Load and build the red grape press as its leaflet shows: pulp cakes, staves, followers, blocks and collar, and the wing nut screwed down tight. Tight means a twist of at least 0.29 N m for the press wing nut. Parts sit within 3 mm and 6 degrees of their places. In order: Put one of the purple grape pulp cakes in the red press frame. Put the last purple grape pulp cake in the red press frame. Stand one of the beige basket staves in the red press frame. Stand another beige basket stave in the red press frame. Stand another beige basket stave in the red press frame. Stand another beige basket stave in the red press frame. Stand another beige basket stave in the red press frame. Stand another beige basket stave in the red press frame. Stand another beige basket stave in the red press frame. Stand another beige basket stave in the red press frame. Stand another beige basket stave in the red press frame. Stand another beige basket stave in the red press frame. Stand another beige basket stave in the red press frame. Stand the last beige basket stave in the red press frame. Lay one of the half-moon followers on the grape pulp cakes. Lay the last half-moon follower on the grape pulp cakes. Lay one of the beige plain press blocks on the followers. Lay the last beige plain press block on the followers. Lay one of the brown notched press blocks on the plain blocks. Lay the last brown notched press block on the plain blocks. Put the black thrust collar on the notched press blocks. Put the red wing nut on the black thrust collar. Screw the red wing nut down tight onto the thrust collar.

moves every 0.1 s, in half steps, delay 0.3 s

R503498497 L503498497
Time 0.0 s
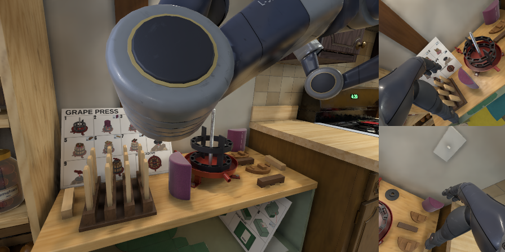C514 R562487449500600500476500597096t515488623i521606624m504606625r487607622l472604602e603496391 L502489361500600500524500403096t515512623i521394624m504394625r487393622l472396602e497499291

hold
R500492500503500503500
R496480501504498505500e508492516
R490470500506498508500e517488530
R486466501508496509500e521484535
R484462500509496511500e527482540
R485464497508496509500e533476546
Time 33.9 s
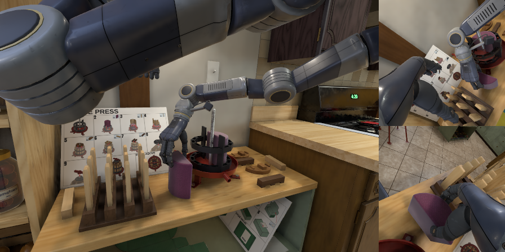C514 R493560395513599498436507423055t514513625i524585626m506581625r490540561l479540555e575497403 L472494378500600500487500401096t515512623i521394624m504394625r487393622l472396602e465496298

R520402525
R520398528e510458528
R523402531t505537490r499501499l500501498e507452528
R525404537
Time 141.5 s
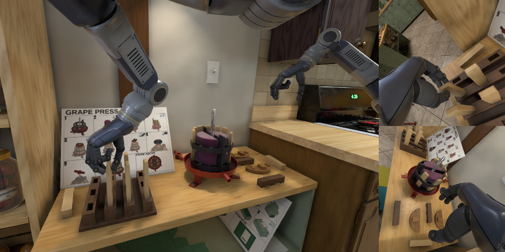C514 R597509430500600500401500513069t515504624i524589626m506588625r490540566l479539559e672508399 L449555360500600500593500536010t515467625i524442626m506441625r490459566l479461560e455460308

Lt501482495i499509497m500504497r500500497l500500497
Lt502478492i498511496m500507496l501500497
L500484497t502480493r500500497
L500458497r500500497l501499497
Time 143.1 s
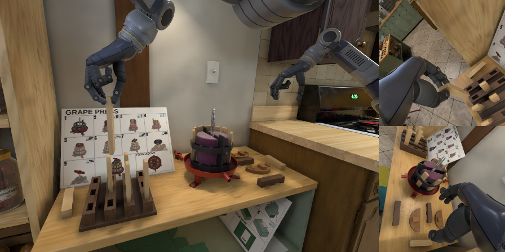C514 R597509429500600500401500513069t515504624i524589626m506588625r490540566l479539559e672508399 L454507363499600500597500524007t515465624i525444626m506443625r490458557l479460552e460448295

L558498533502538499500
L558498533502538499500e494500531
L559500534500538500500e492492535
L559500534500538500500e492504540
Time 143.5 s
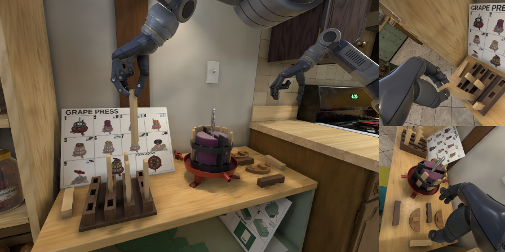C514 R597509430500600500401500513069t515504624i524589626m506588625r490540566l479539559e672508399 L467506371500600499600500495007t515465624i524444626m506443625r490458556l478458551e458449301

L558498533502538499500e492518538
L558498533502538499500
L558498533500538500500
L558500533500538500500
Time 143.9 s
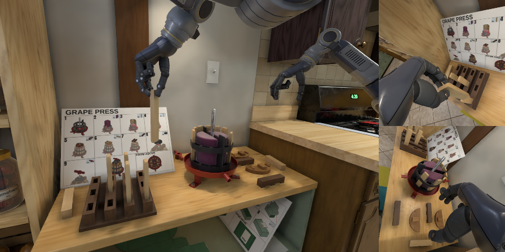C514 R597509430500600500401500513069t515504624i524589626m506588625r490540566l479539559e672508399 L480506378500600500594500467007t515465624i524444626m506443625r490457556l478458551e457450309

L559500531502538499500
L559498531502538499500
L558498533500538500500
L556500534500538500500
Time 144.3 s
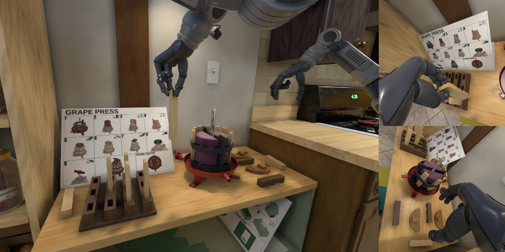C514 R597509430500600500401500513069t515504624i524589626m506588625r490540566l479539559e672508399 L492506386500600500581500441007t515465624i524444626m506443625r490457556l478458551e456451319

L558500533502538499500
L558498533502538499500
L558498533500538500500e504528549
L558498533500538500500e507528549
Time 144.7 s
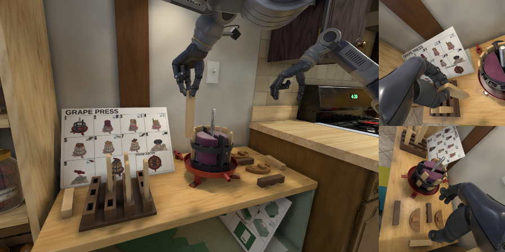C514 R597509430500600500401500513069t515504624i524589626m506588625r490540566l479539559e672508399 L505506394500600500561500421007t515465624i524444626m506443625r490457556l478458551e456453329

L558500533502538499500t504482494i497512495r500499500e512512542
L555500530502536499500
L549498525500532500500
L538498521500524500500
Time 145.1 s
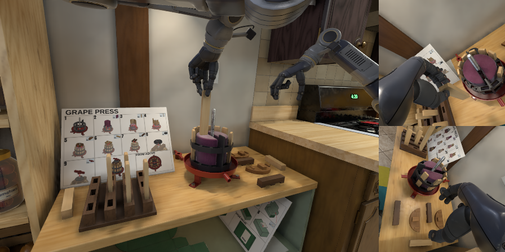C514 R597509430500600500401500513069t515504624i524589626m506588625r490540566l479539559e672508399 L517506402500600500535500406007t515465624i524444626m506443625r490457556l478458551e458457339

L523500512502516499500
L510498502
hold
hold
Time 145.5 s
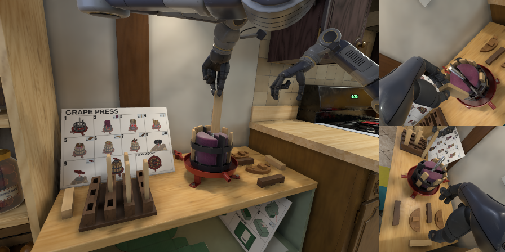C514 R597509430500600500401500513069t515504624i524589626m506588625r490540566l479539559e672508399 L527506407500600500515500401007t515466624i523444626m506443625r490457556l478458551e460458346

hold
hold
hold
L499500498
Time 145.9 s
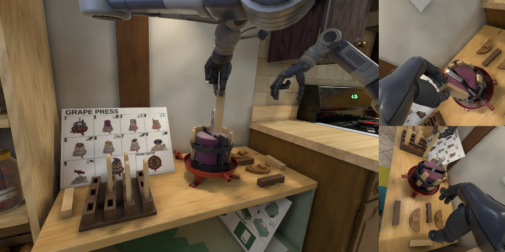C514 R597509430500600500401500513069t515504624i524589626m506588625r490540566l479539559e672508399 L527505408500600500513500401007t515466624i523444626m506443625r490457556l478458551e460458346

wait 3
L499502496500498497500
L497508497501494494500
L497522497
L500534497e501514502
L502544499m500506497e498518501
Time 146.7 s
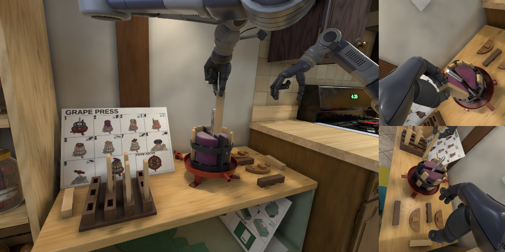C514 R597509430500600500401500513069t515504624i524589626m506588625r490540566l479539559e672508399 L527506407502600500514500401007t515466624i523444626m506443625r490457556l478458551e460460345

L503548500e498522504
L502538499e500522500
L502524499
L502514499
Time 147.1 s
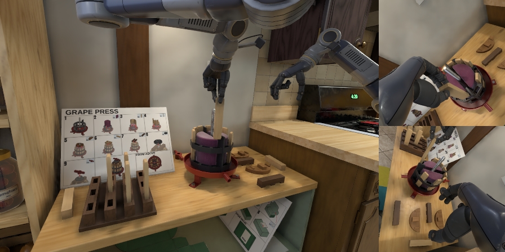C514 R597509430500600500401500513069t515504624i524589626m506588625r490540566l479539559e672508399 L527514408503600500515500401007t516466624i523444626m506443625r490457556l478458551e459464345

L500512497
L499510498
L499510498
L500506497
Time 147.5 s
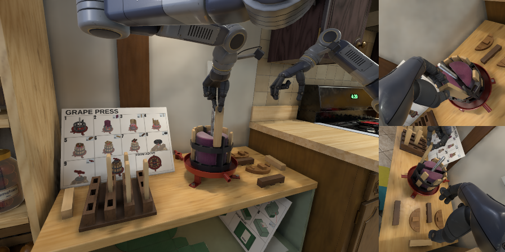C514 R597509430500600500401500513069t515504624i524589626m506588625r490540566l479539559e672508399 L527520408503600500515500401007t516466624i523444626m506443625r490457556l478458551e460467345

hold
hold
L500514497
L500530497500498500500
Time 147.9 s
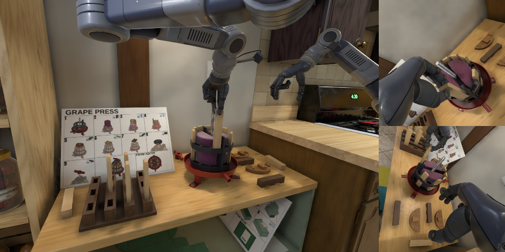C514 R597509430500600500401500513069t515504624i524589626m506588625r490540566l479539559e672508399 L527522408503600500516500401007t516466624i523444626m506443625r490457556l478458551e460468345

L500544497
L500550497e503524500
L499552498e502522499
L500548497
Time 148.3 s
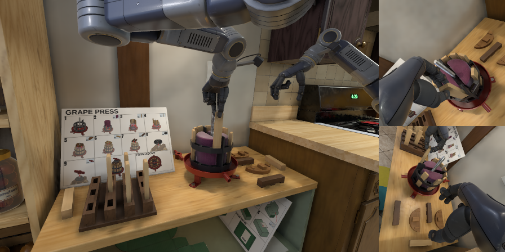C514 R597509430500600500401500513069t515504624i524589626m506588625r490540566l479539559e672508399 L527526408503600500516500401007t516466624i523444626m506443625r490457556l478458551e460472345

L500538497
L500530497
L499530498
L500530497
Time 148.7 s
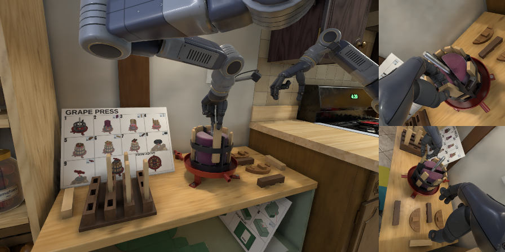C514 R597509430500600500401500513069t515504624i524589626m506588625r490540566l479539559e672508399 L527537408503600500516500401007t516466624i523444626m506443625r490457556l478458551e461477345

L500526497
L500518497
L500510497
hold
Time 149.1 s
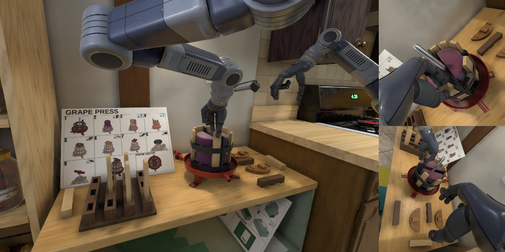C514 R597509430500600500401500513069t515504624i524589626m506588625r490540566l479539559e672508399 L527544408503600500516500401007t516466624i523444626m506443625r490457556l478458551e461481344

hold
Le503510497
Le507538484
Le513562471
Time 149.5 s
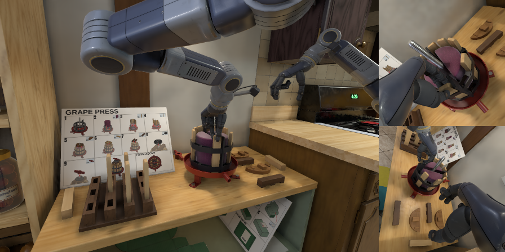C514 R597509430500600500401500513069t515504624i524589626m506588625r490540566l479539559e672508399 L527546408503600501516500401007t516465624i523444626m506443625r490457556l478458551e461482343

Le516570466
Le523572468
Le529572469
Le534570469
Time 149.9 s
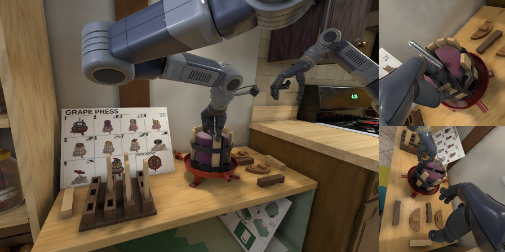C514 R597509430500600500401500513069t515504624i524589626m506588625r490540566l479539559e672508399 L527546408503600500516500401007t516466624i523444626m506443625r490457556l478458551e463493338

Le537566469
Lt502488496i499508497m500504498e538556474
L500500497t500497499i500502499m500501499
Lt500501500i500499500m500499500
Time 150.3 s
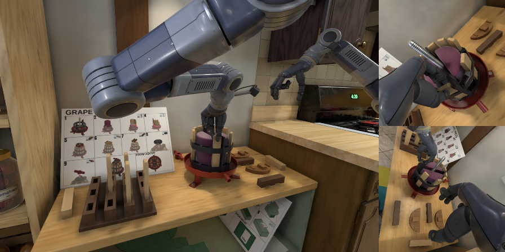C514 R597509430500600500401500513069t515504624i524589626m506588625r490540566l479539559e672508399 L527546408503600500516500401007t516466624i523444626m506443625r490457556l478458551e470508331

Lt500503500i499498500m500498500
Lt500503500i500496500m500497500
Lt500505500i500492500m500495500r500501501l500500501
L499492498t500506500i500487500m500493500r500502503l500501504
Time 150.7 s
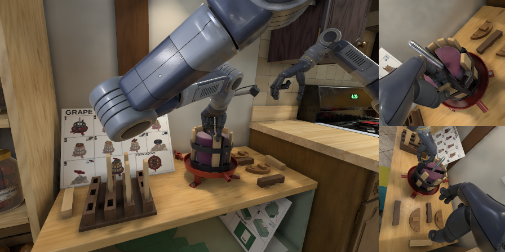C514 R597509430500600500401500513069t515504624i524589626m506588625r490540566l479539559e672508399 L527546408503600500516500401010t515467624i524443626m507442625r490457556l478458551e473511330

L499470498t500504500i500487500m500494501r500503505l501503504
L495456494500506500500r500502506l500501504
L476468481500518500500i501500500l500500502
L456486469501530502500i500503500m500499500l500500502
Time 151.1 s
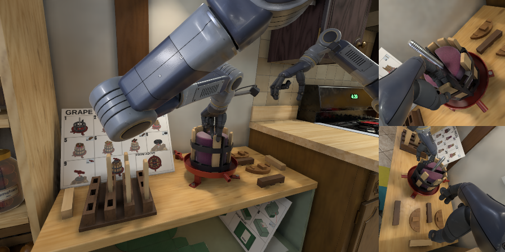C514 R597509430500600500401500513069t515504624i524589626m506588625r490540566l479539559e672508399 L527544408503600500517500401023t515473624i523434625m507436625r490458558l478459553e472511330

L447498461501536502500r500500502
L446504459500538500500i500502500r500500502l501500502
L446506459498538501500r500500502
L445506462498538501500r500500502l500500502
